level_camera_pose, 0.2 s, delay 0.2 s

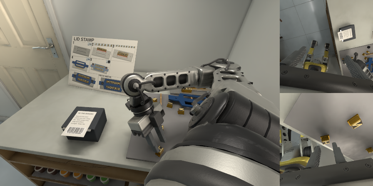R 60 361 232, 39 87 -31, 62 0 79, 33. L -271 3 155, 0 100 0, 58 0 82, 110. Base. Head -55 35. Camera 1279, 0 58 82, 100 0 0
R515590308539587469562500579033 L432501289500600500558500582110 B500500500 E500500

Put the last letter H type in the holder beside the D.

R515593308539587469562500578033
